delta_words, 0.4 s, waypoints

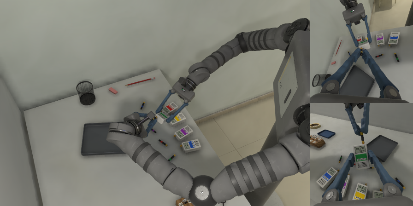R 39 1034 805, -64 42 -64, -75 -19 63, 44. L -15 986 745, 42 58 69, 41 56 -72, 7. Camera 1170, 0 76 65, 100 0 0

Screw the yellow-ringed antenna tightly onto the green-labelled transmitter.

R right 0 tipaway 0 close 8 L right 0 tipaway 3 cw 4 tipleft 5 close 2
